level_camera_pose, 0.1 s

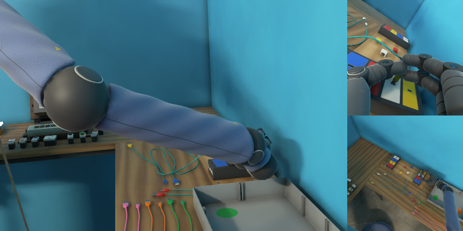R 186 442 1352, -2 12 99, 86 -50 8, 0, tips 0 -7 159, 15 4 161, -15 6 160. Base. Camera 537, -2 24 97, 100 6 0
R547611588498512599586450508000t500500500i500500500m500500500 B500500500

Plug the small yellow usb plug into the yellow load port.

R546610588498512599586450508000t500503498i500497498m500498499
